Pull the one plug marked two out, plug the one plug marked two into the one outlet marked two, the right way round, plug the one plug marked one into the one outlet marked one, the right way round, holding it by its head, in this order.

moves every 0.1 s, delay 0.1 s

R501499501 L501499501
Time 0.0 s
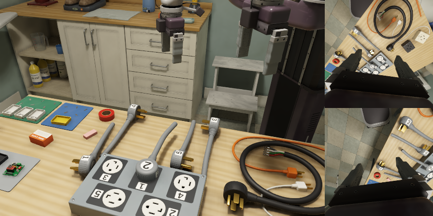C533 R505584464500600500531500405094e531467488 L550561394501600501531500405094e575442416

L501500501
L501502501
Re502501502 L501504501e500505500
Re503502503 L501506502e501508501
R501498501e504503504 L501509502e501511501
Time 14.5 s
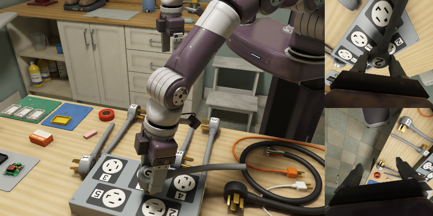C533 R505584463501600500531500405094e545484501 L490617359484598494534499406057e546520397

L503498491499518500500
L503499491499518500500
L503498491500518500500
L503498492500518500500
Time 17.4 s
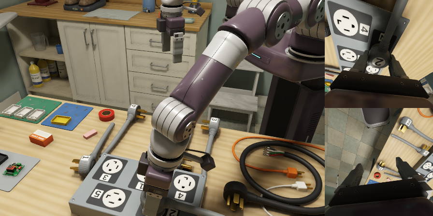C533 R505584464500600500531500405094e545484501 L492625351482598504480500402057e547534389

hold
hold
hold
L501501502500500500515
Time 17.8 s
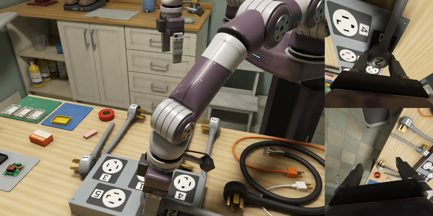C533 R505584464501600500531500405094e545484501 L491626351483598504480501402057e547535388

L501499502
L501498501
L501496501
L500493502
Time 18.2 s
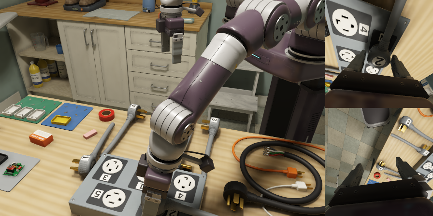C533 R505584463501600501531500405094e545484501 L491626351483598504480501402072e547535388

L498490503
L496485502
L495482502500500499500
L496484503
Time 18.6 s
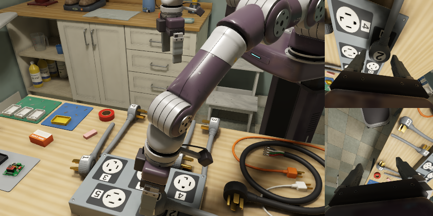C533 R505584463501600500531500405094e545484501 L490621351483598504480501402072e547533389

L497489503501501499500
L499493502
L500497501500500500500
hold
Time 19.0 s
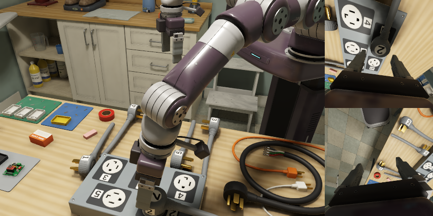C533 R505584463501600500531500405094e545484501 L489618352484599505479502402072e546532390

hold
L501499502500500500460
L501499502500500500460
L501499502500500500460
L501498501500500500477
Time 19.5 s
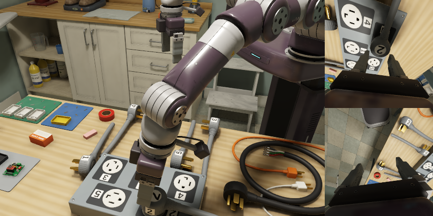C533 R505584463501600500531500405094e545484501 L489618351484599505479502402039e546532390

L501498501
hold
hold
L501501502499500501500
L501505502
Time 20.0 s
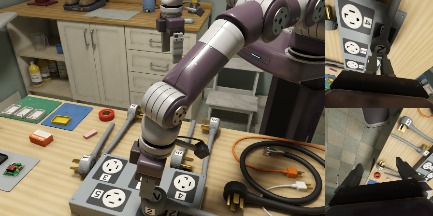C533 R505584463501600500531500405094e545484501 L489618351484599505480502402016e546532390

L501509502500500501500
L501512502
L502516502500500501500
L501520503
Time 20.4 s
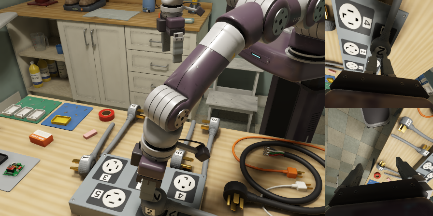C533 R505584464500600500531500405094e545484501 L489620352483598504480501402016e546533389

L502523503
L503527502
L503528502502500499500
hold
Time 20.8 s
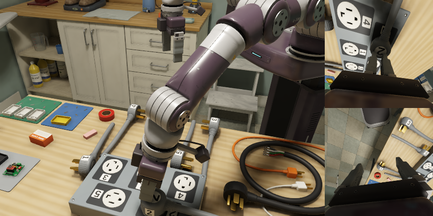C533 R505584465500600500531500405094e545484501 L488621352481598503480499402016e546534389

L503518502
L504509502
L507497503501500499500
L510484504
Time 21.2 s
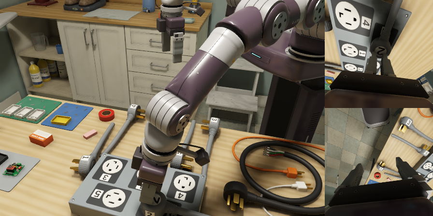C533 R505584464501600500531500405094e545484501 L488622352481598504480500402016e546534389

L512475504
L512475505
L508484505
L504493503500500499500
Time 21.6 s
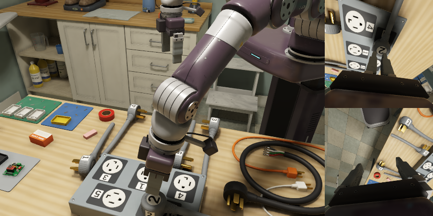C533 R505584463500600500531500405094e545484501 L493615353482598504480501402016e549524391

hold
hold
hold
hold
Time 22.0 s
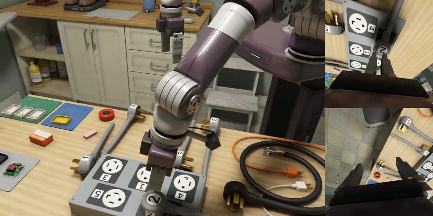C533 R505584463501600501531500405094e545484501 L493614353483598504480501402016e549522391

hold
hold
L494499506501500502540
L487498512502499505540
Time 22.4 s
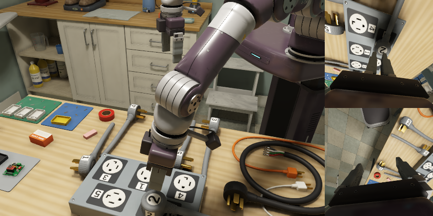C533 R505584464501600500531500405094e545484501 L493614354483598504480501402016e549522391

L477497521503499510535
L467496529504499514500
L461495534506499516500
L459495536507499517500
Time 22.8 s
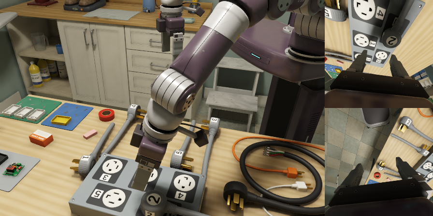C533 R505584463501600501531500405094e545484501 L484613361470595508481503402066e548522394

L457494536507498517500
L457494536507498517500
L460496535506499517500
L463498531505499516500
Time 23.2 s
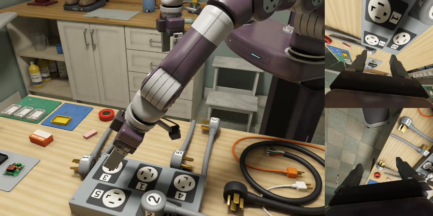C533 R505584463501600500531500405094e545484501 L468612374451586515482507402066e544524399

Re499502500 L470506524504499512500e489519508
L477514517503499507500
L484519510502499504500
L489519506
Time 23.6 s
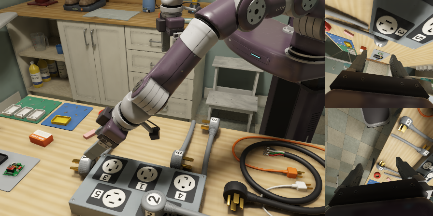C533 R505584464500600500531500405094e545484501 L452615387435574520482511402066e539532403

L493514503
L496508502
L499503501
hold
